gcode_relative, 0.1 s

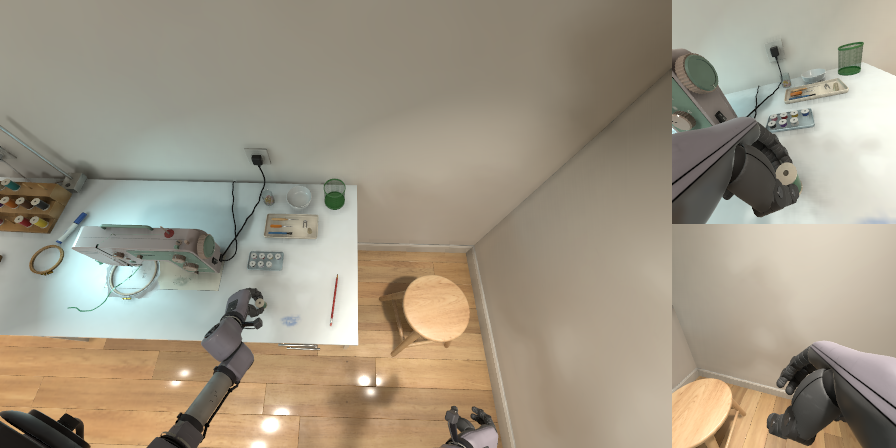R 250 -313 889, 40 11 -91, 23 -97 -1, 33, tips 15 22 124, 23 71 126, 5 70 125, -11 40 66, -27 38 59. L 301 324 799, 22 -24 -95, -74 -67 0, 21, tips 15 -29 124, 22 -65 125, 5 -64 125, -11 -40 58, -27 -38 53. Base. Head 22 63. Camera 218 24 1737, 42 17 -89, 38 -93 0

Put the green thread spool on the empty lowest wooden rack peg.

T2 G91 G1 X0.2 Y0.0 Z5.7 A0.0 B0.0 C0.0 S6.0
